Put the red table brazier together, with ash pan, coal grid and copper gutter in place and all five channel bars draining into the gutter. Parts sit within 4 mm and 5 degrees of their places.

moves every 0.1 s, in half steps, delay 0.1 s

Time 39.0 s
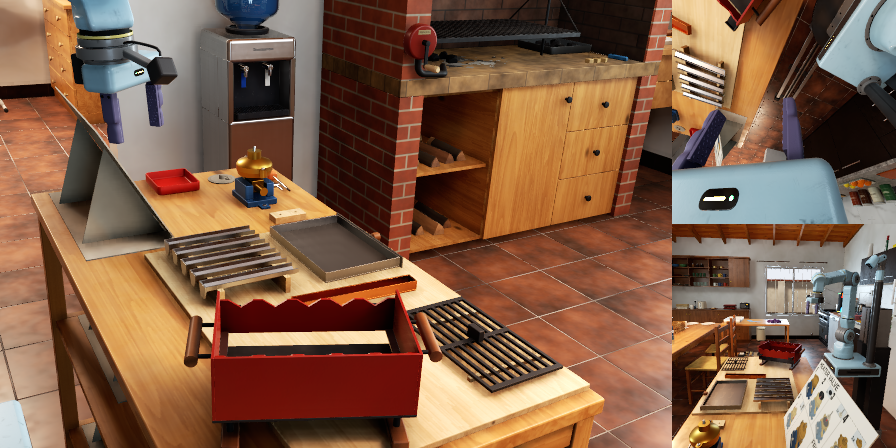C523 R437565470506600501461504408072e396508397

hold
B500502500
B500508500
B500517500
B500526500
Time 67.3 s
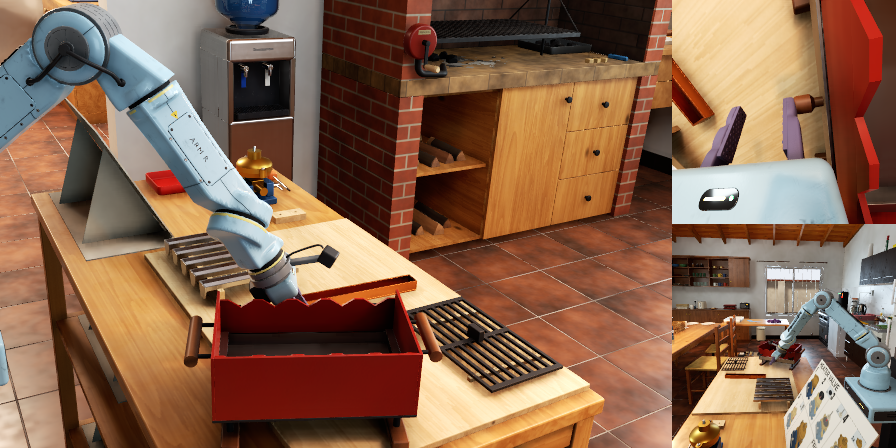C523 R496648504550586505509500400045e417542503

R499482526
R504470536500498500500e486486536
R510458539500496500500
R514446551500494500500
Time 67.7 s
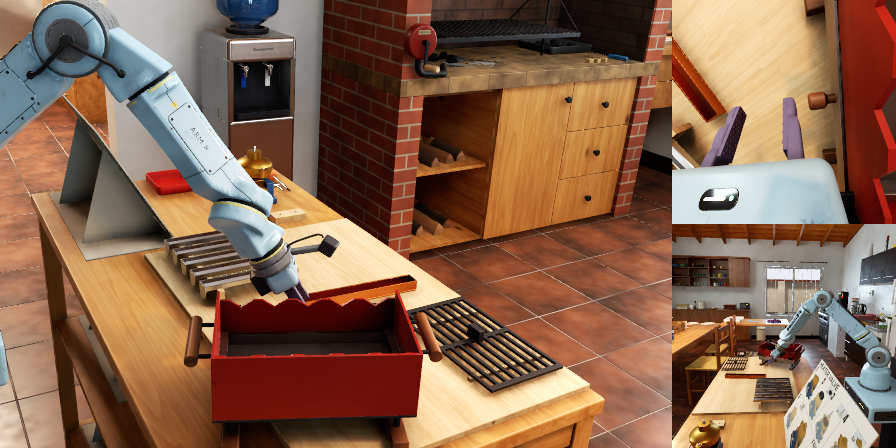C523 R497643510550586505510500401045e414539510

R517436564500492500497
R520432568500490502500
R519434566500490502500
R517444559498492500500
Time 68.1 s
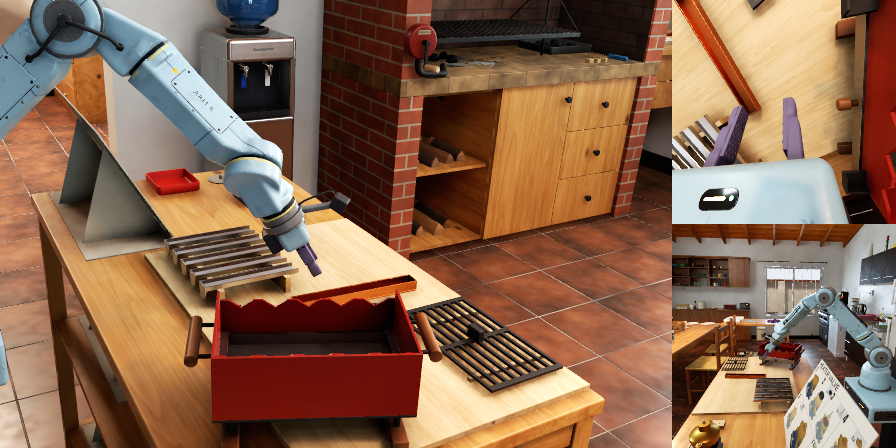C523 R500628524549587509517501401042e408537523

R515454549498494500500
R512466537500494500500
R507480523
R503490510
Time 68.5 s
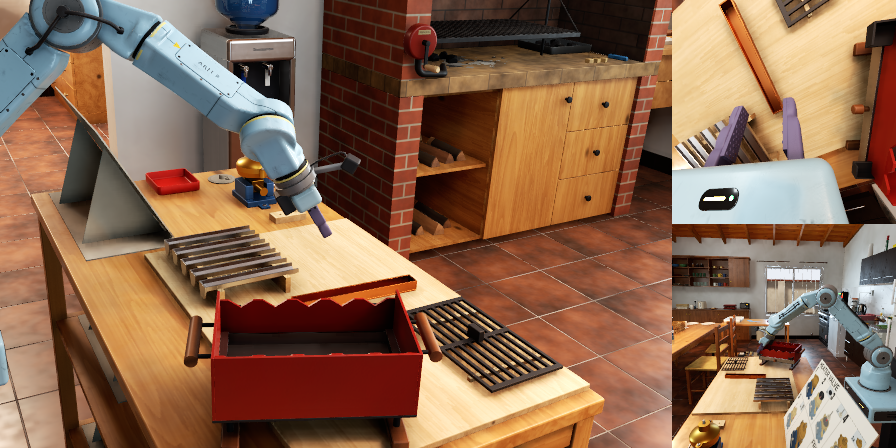C523 R503619533549587511522500402042e406536528

hold
hold
R500500500
B500495500
B500486500
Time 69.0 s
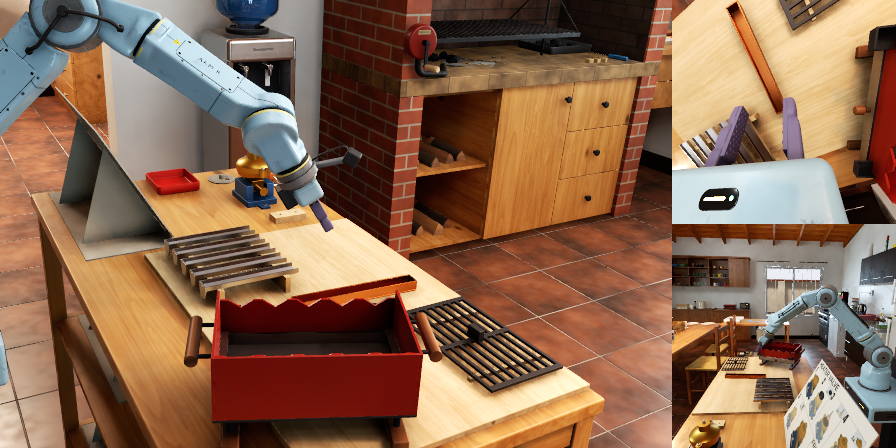C523 R503619534549587511522500402042e406536528

B500476500
B500468500
B500459501
B500452501
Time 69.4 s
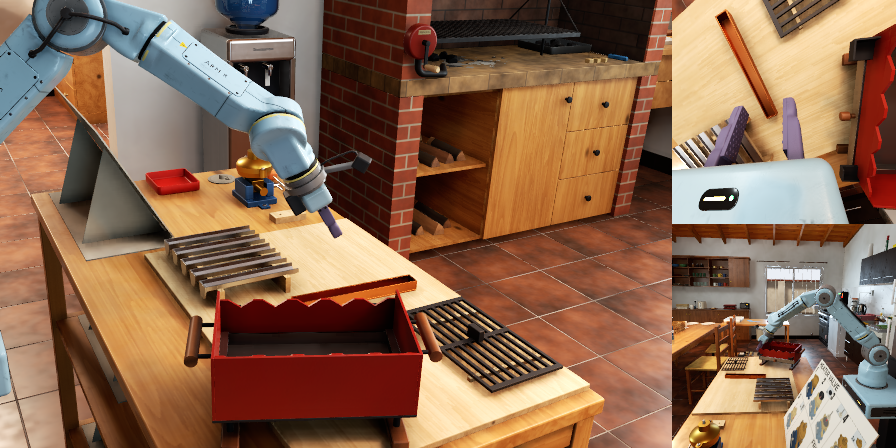C523 R509619524549587511522500402042e413536516

B500446500
B500442500
B500437501
B500435501
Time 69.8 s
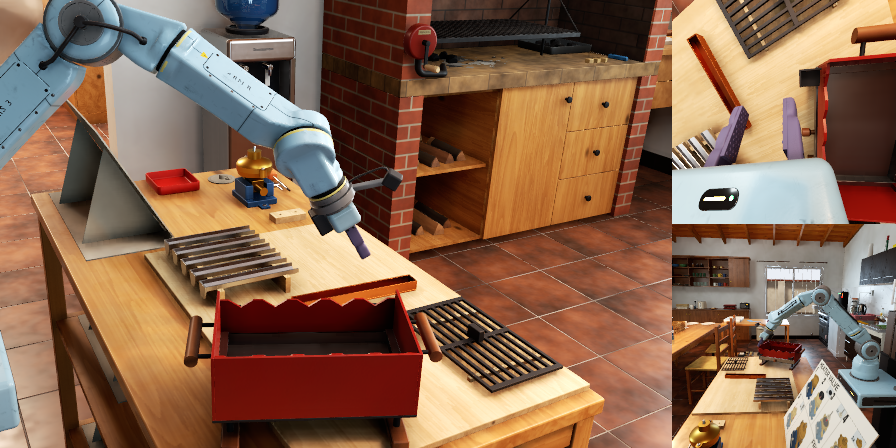C523 R521619503549587511522500402042e425536494

B500435500
B500436500
B500437501
B500441501
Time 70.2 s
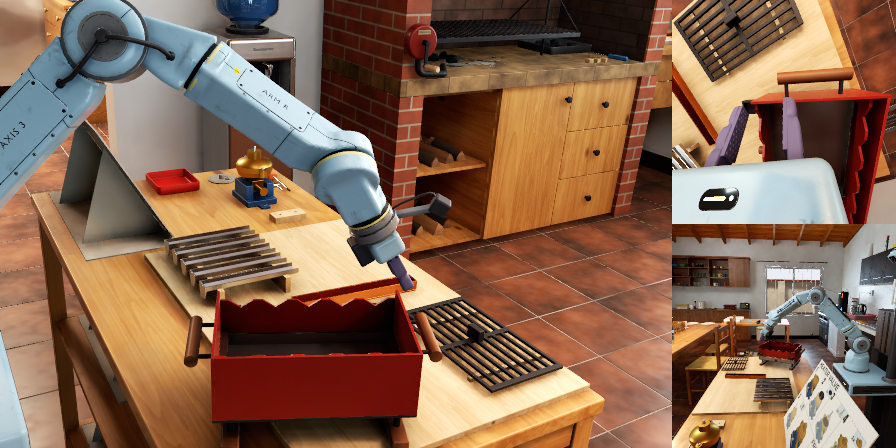C523 R535619478549587511522500402042e439536469

B500446500
B500454500
B500460500
B500468500
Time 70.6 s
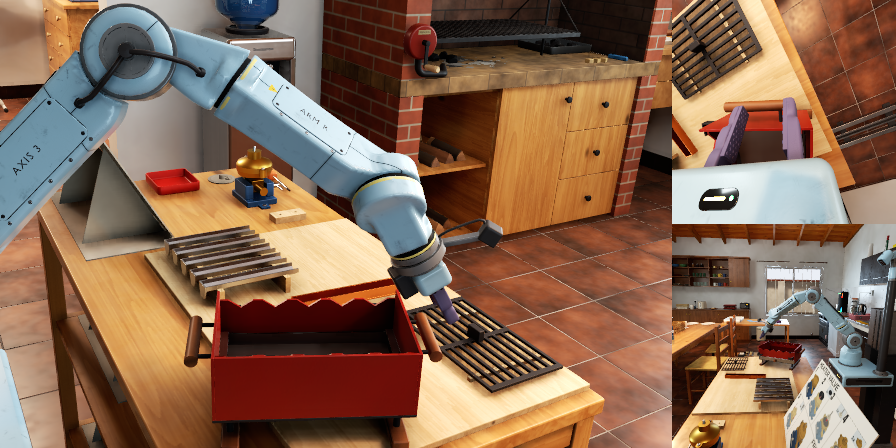C523 R546619458549587511522500403042e450536450

B500477500
B500487501
hold
hold
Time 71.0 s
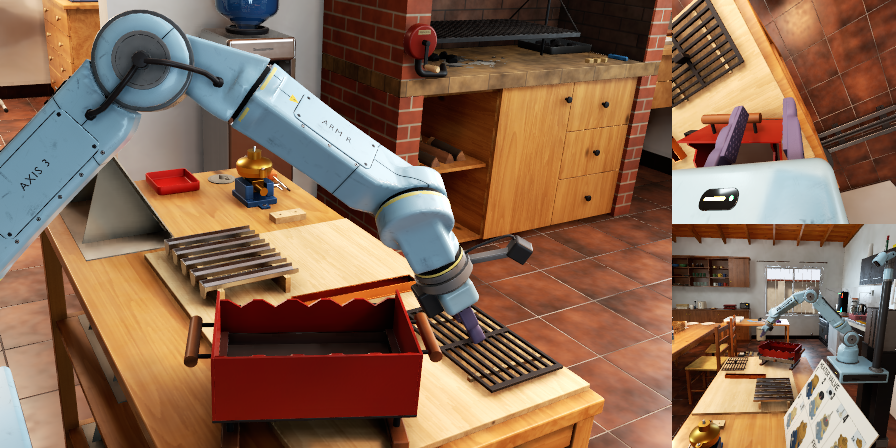C523 R550619451549587511523500403042e453536445

hold
hold
hold
hold
R506508517
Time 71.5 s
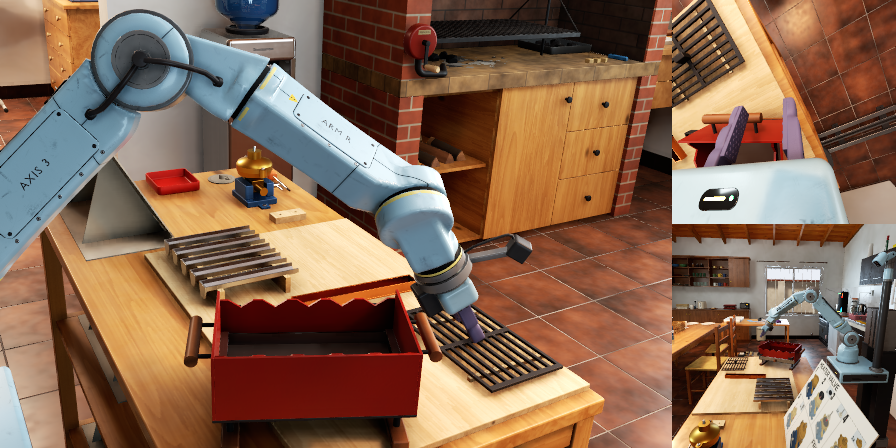C523 R550619451549587511522500403042e453536445

R512518539500498500500
R521528562500496500500
R526532576500494500500
R528536585500492502500
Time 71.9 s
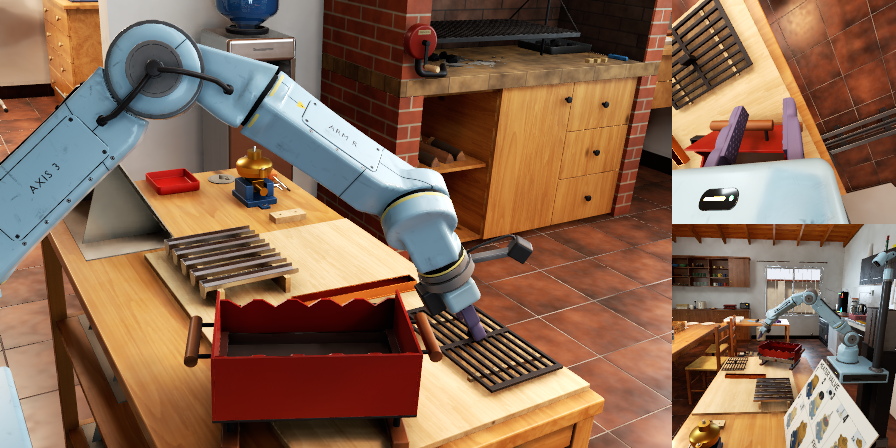C523 R553623461548587512524500403042e457543452

R528536587500490502500
R530536585500488500500
R530538587500486502500
R528538587498484502500
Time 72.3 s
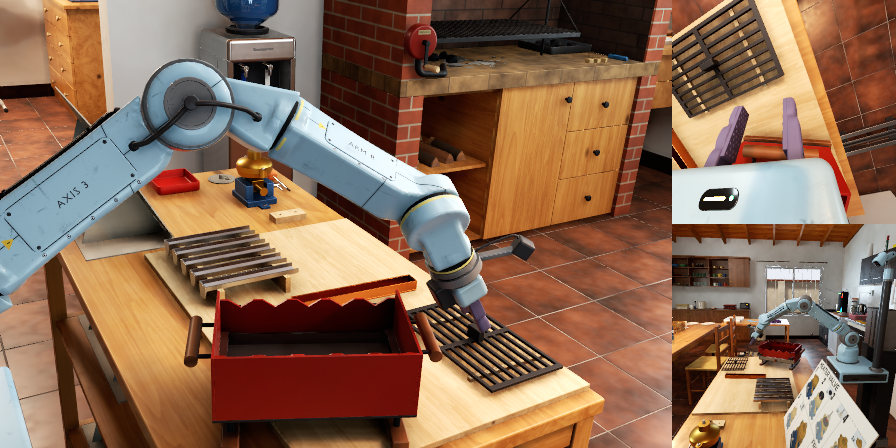C523 R559631480546587516532500405042e463556461

R528538585498484502500
R528540585500484502500
R527540583500486502500
R522536572500488500500
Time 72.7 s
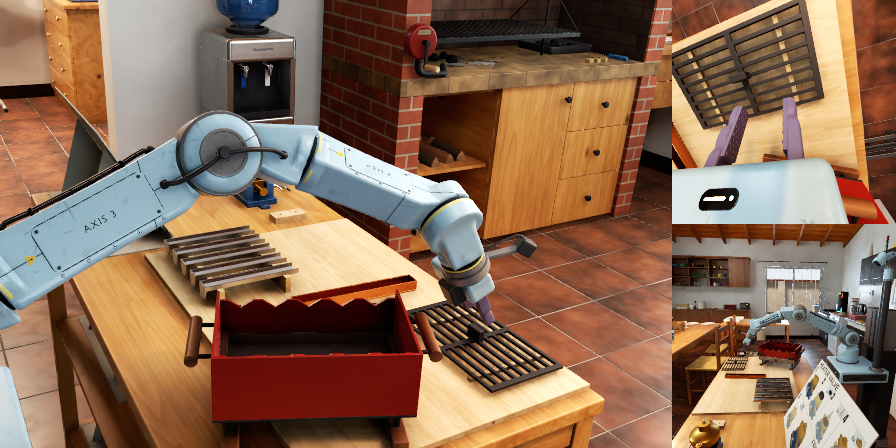C523 R565640499542589520543500410042e470575467

R519532560500490500500
R515524541500492500500
R511516525
R503506512
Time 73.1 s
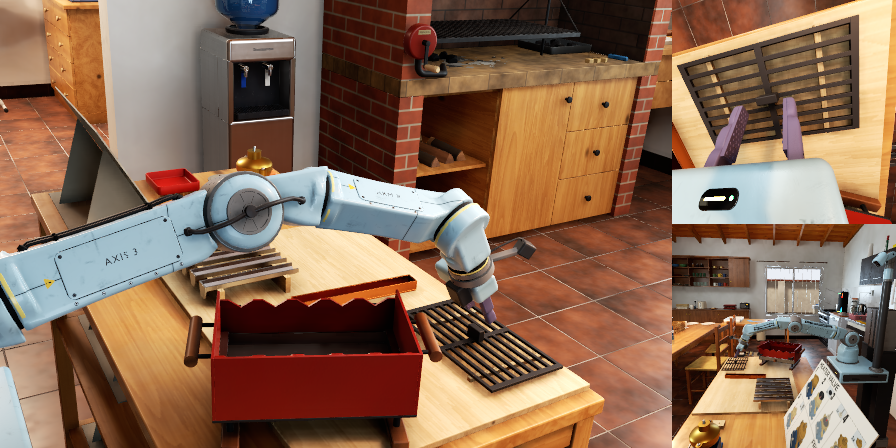C523 R569646511540589522549500413042e474591468

R500502504
hold
hold
R500516500
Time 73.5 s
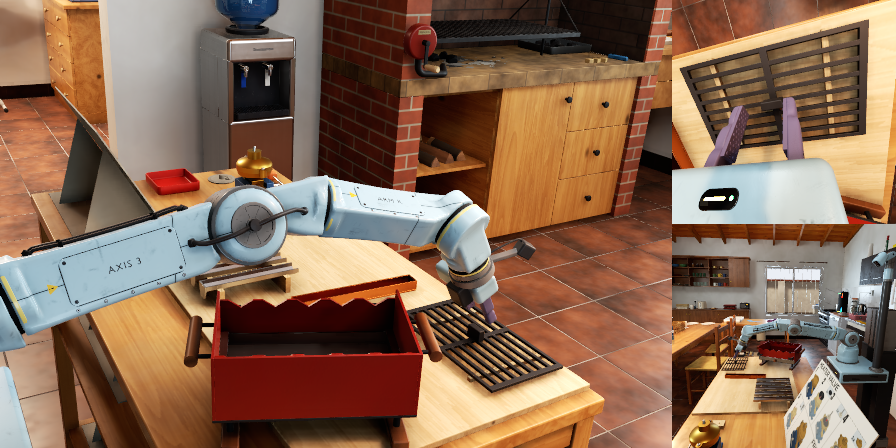C523 R569647512540589523549500413042e474591468

R498532502502498502500
R496540502
R496536502500500500500
R497524506
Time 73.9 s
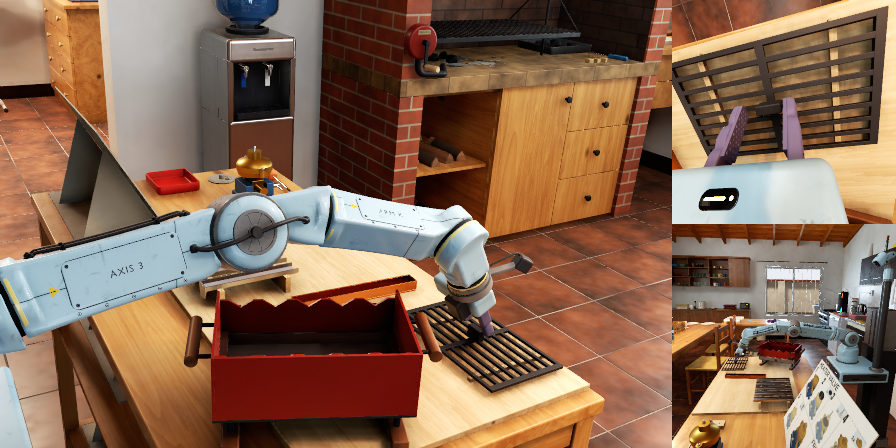C523 R569654512539589524550501413042e475594469

R496518504
R498508502
hold
hold
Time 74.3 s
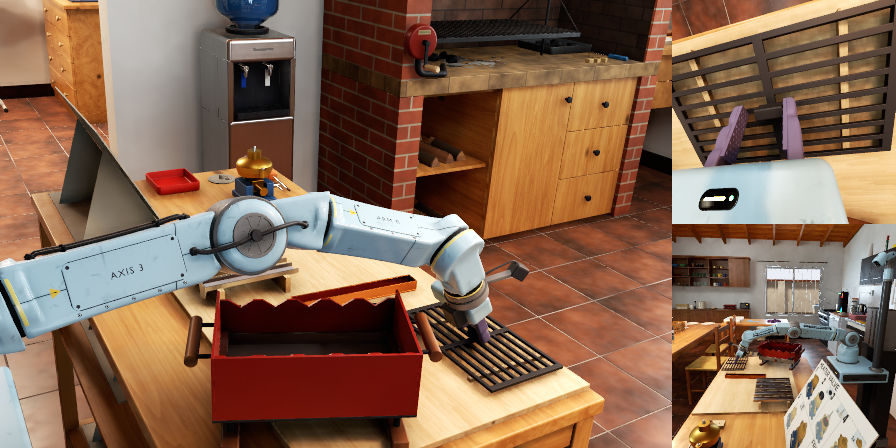C523 R568656513539589523550501413042e474596469

R500500500500500500460
R500500500500500500460
R500500500500500500460
hold
hold
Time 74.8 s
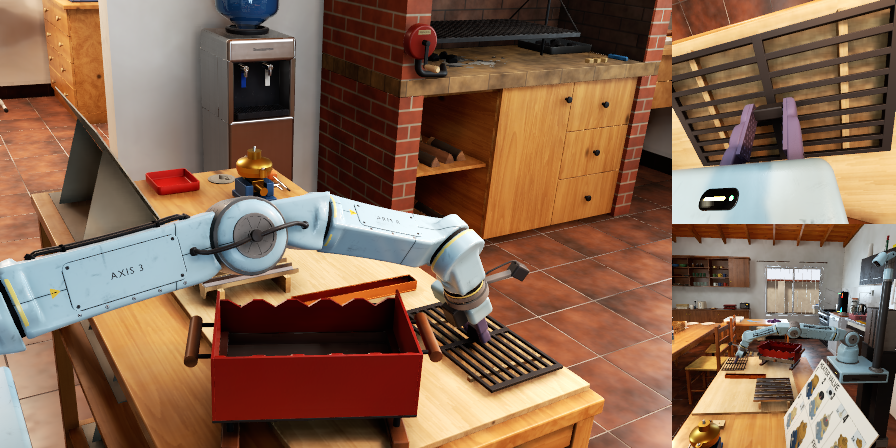C523 R568656513539589523550501413030e474596469

hold
hold
hold
R500486500
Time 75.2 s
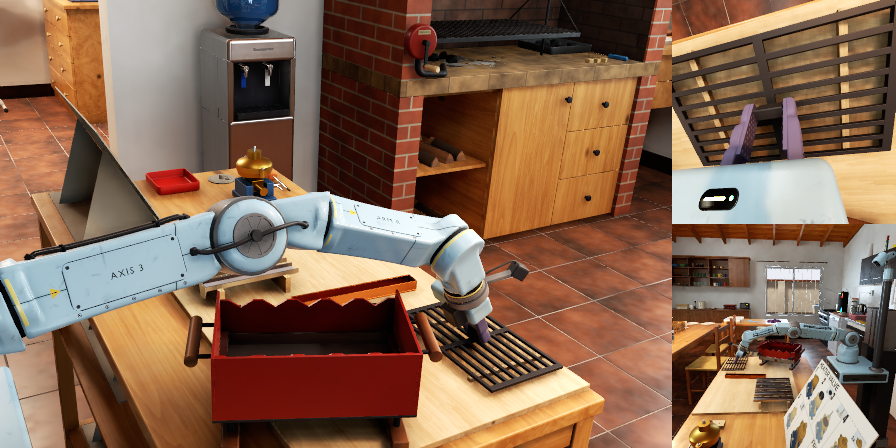C523 R568656513539589523550501413029e474596469

R498470502500498500500
R493448507500492500500
R483434512502486500500
R471414511502480500500e483416492
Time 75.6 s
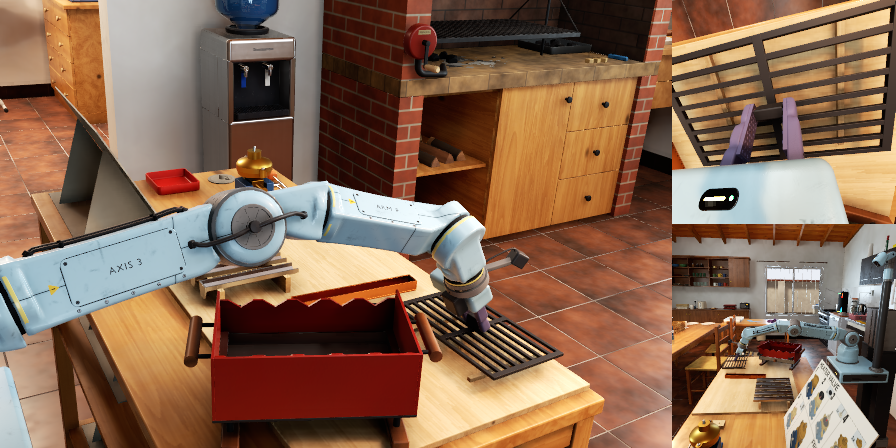C523 R567648514538589525555501416029e473589469

R458402507500472500500
R447402496500468500500
R440412485502468500500
R432420469502466500500
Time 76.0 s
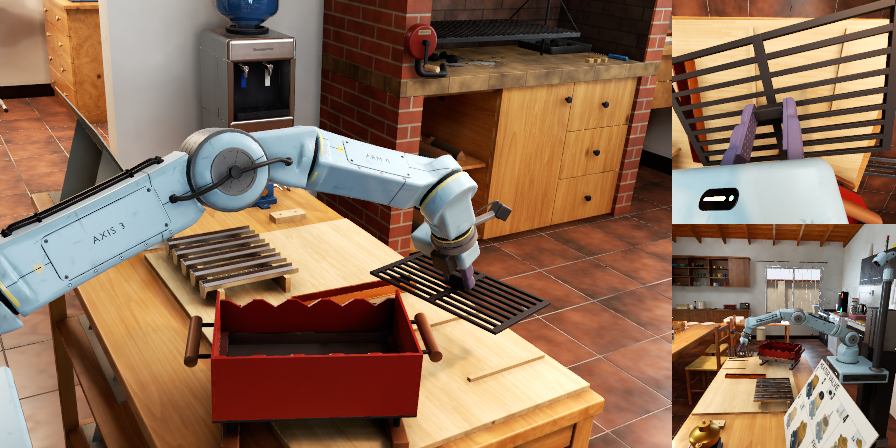C523 R556628514531589534573500432029e466566465

R427430458500464502500
R424442450500464502500
R421452444500466500500e460412434
R419464439500466500500
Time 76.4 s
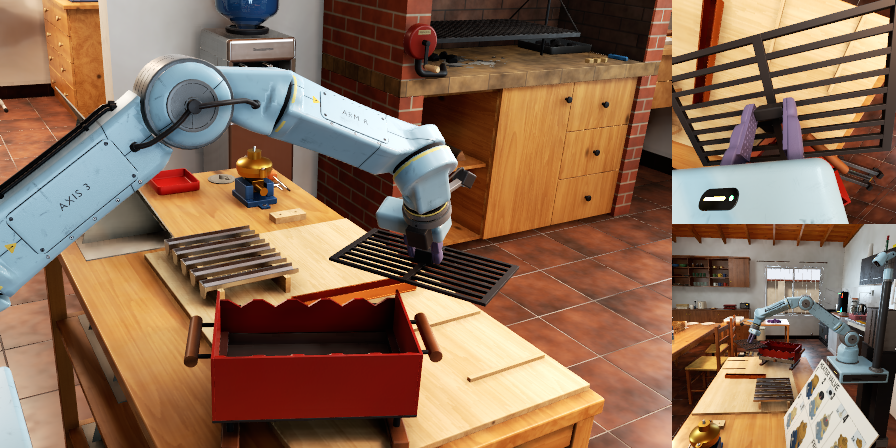C523 R539616504521589541589500454029e457544453

R416472435500464502500
R416484433500464502500
R416494431500464502500
R418506433500466502500
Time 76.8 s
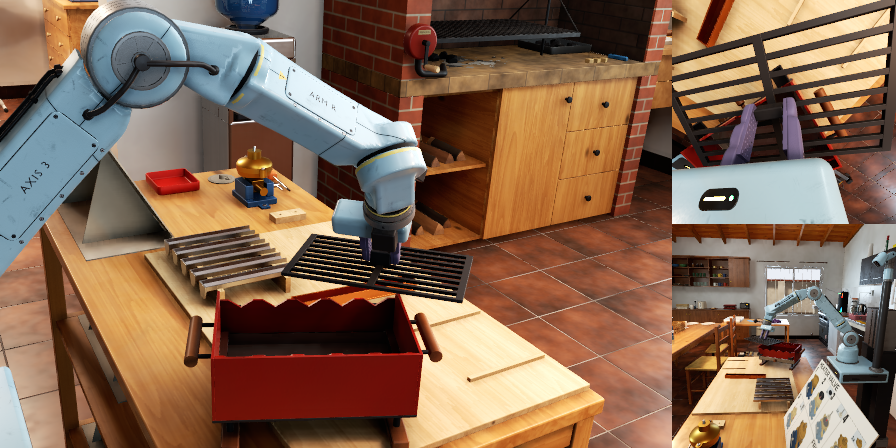C523 R521613489509589545598500481029e448531439

R420516434500466502500
R427524442500468502500
R439528454500474502500
R454524469498480502500
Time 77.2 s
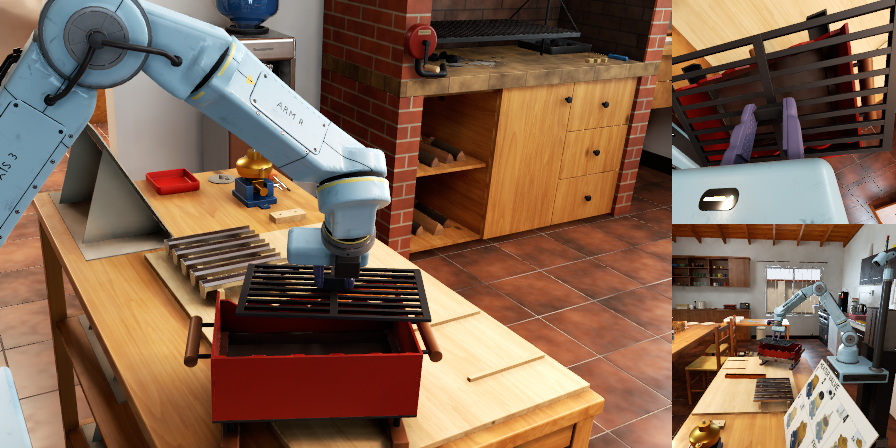C523 R505618477499589546600499504029e443526431

R474514481498488502500
R489506491500494502500
R496502496
hold
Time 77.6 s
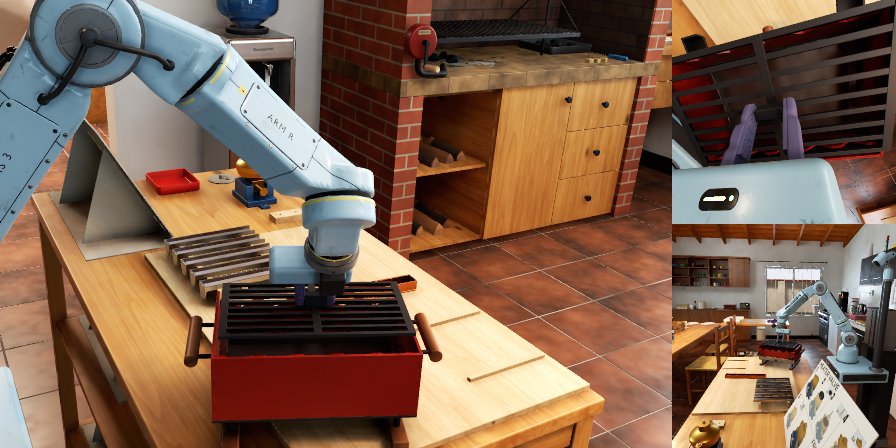C523 R502621475495589545599500510029e443525430

hold
R500508498
R498522496500500502500
R498536496
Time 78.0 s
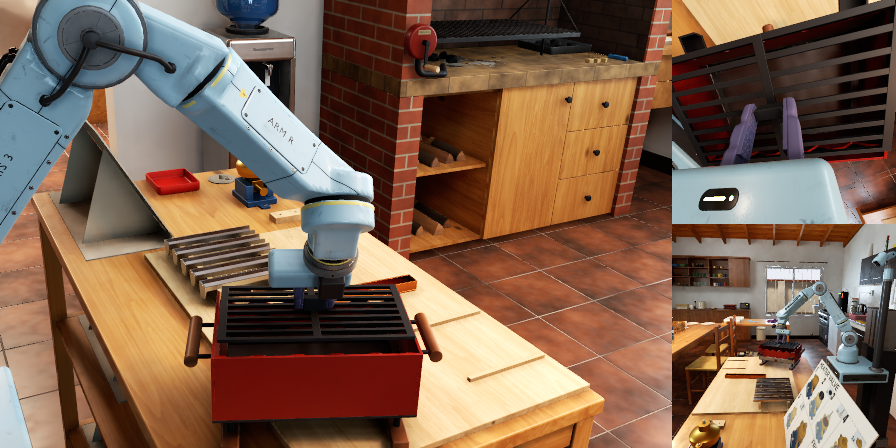C523 R502624475495589545599500510029e445526430

R498546498
R500552500
R500548498
R498534498
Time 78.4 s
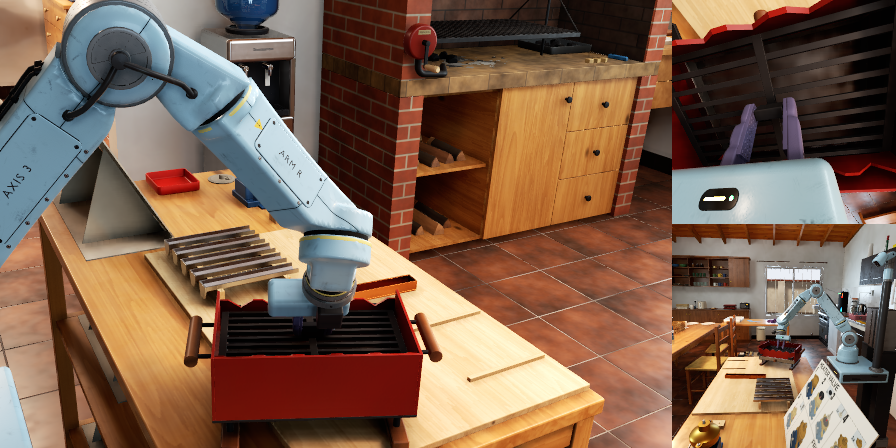C523 R502635475495589545599500510029e451531430

R498524498
R500516498e513510492
R500510498
R500504498
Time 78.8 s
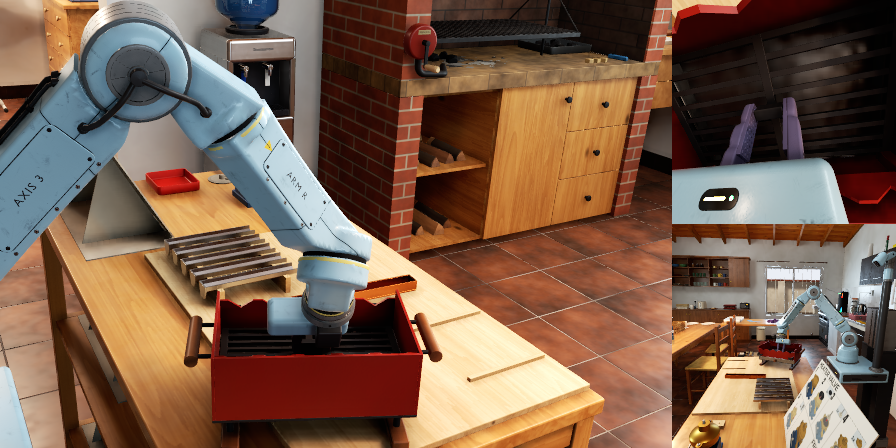C523 R502640474495589546599500510029e454534430

hold
hold
R498502500500500502511
hold
hold
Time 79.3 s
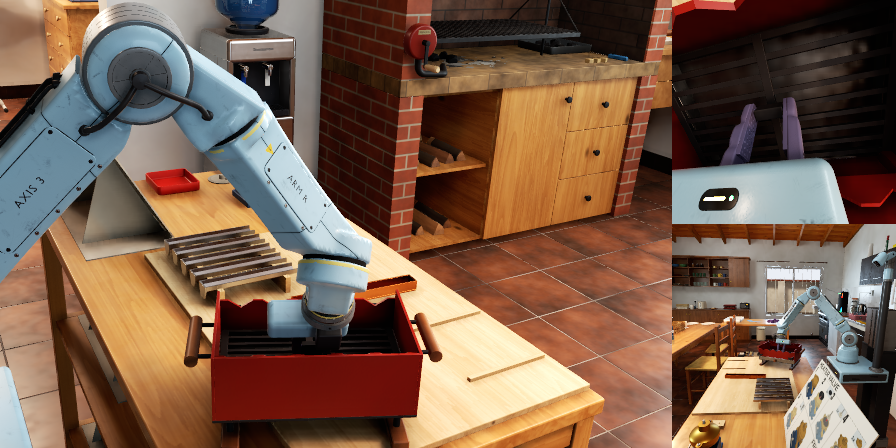C523 R502640474495589546599500510037e454534429

hold
R500494500500500500500
R504482500
R506472501500502498500
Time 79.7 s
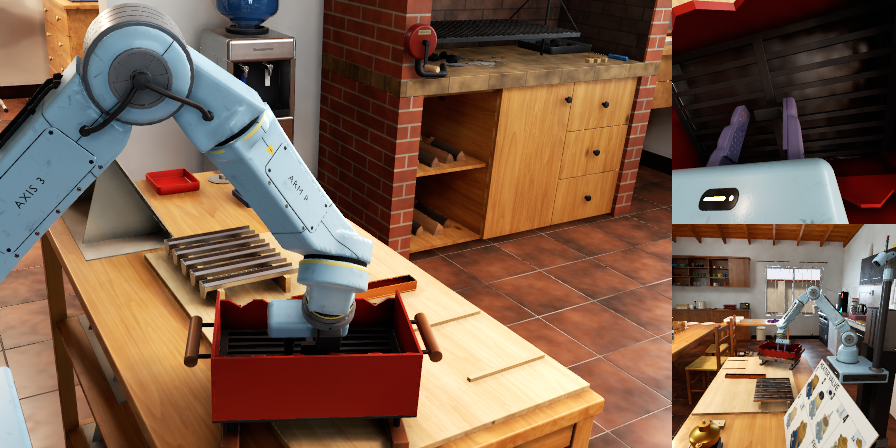C523 R502639474495589546599501510041e453533429

R505472506
R502468518500508500500
R502460534502520500500
R502458550502528500500
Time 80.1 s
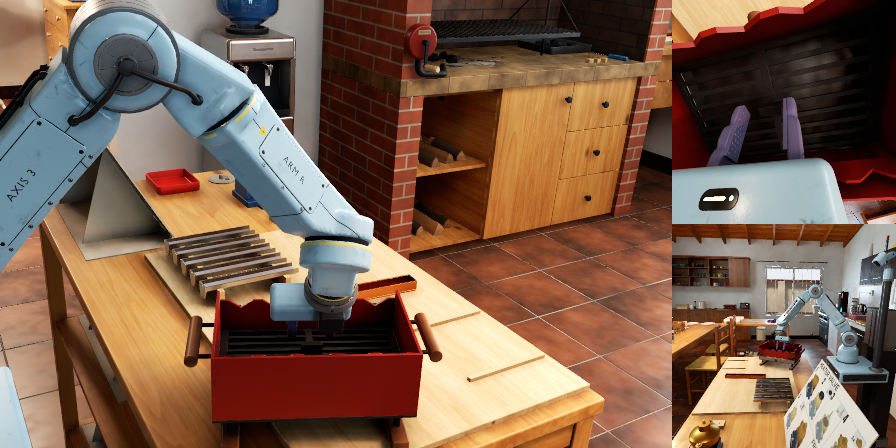C523 R503632477498589546600500505041e448529432

R505466564504532500500
R508480574504534500476
R513490579504536500500
R513502581504536500500
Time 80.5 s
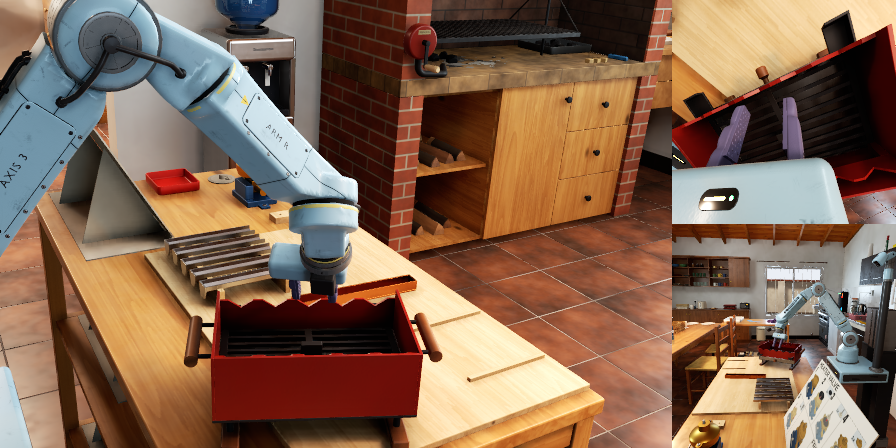C523 R504626492510588547598500480037e444528441

R515514581502536500500
R517522585502536498500
R518530587504536498500
R520536586504536498500
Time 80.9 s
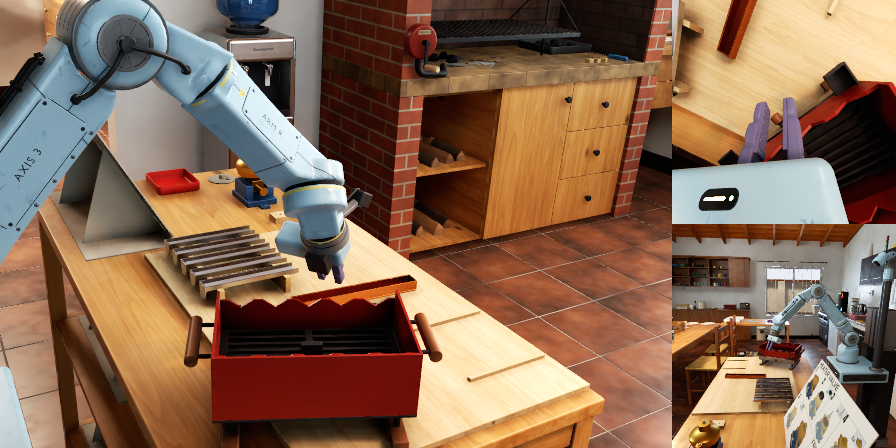C523 R507629510523587545589501454017e443533456

R522540586502536498500
R520542588502536496500
R520544586502536496500
R520544586502534498500
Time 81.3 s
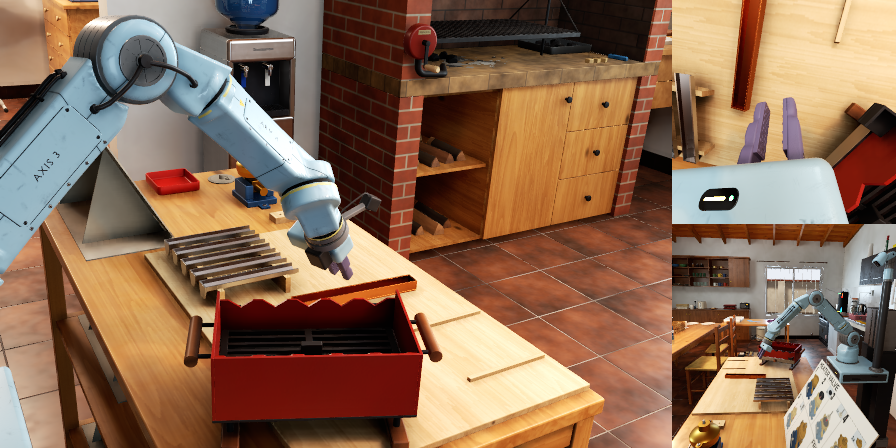C523 R512638529535585538573501431017e438546479

R520542586502534496500
R519534578502534496500
R514526571502530496500
R510520555502522496500
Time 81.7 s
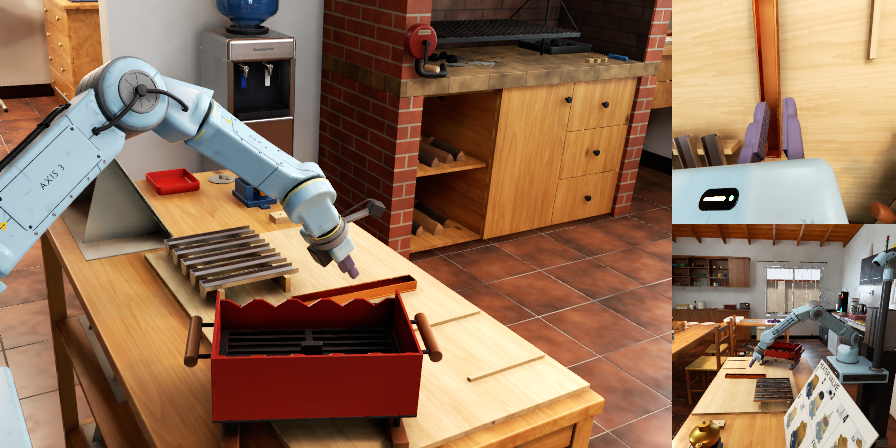C523 R516646547545584529553501415017e429566500

R506512534502514498500
R506506515500510498500
R503502508
R500502502500500500500
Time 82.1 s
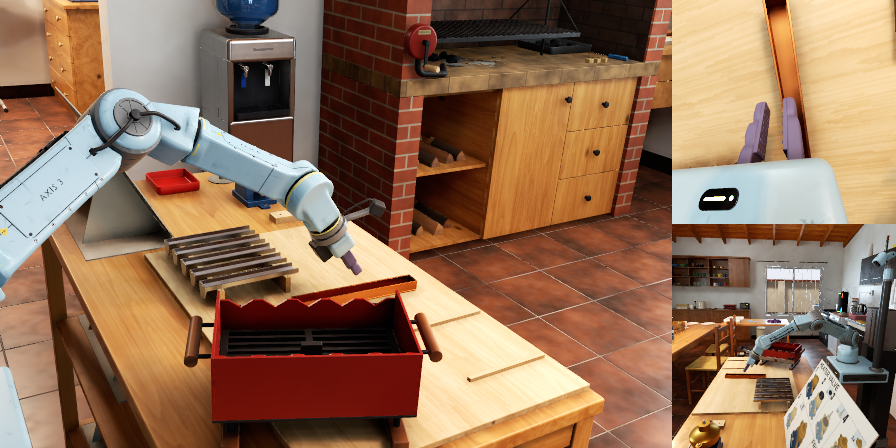C523 R517648554549584524544500410017e427573504

hold
hold
R500518500
R500534500
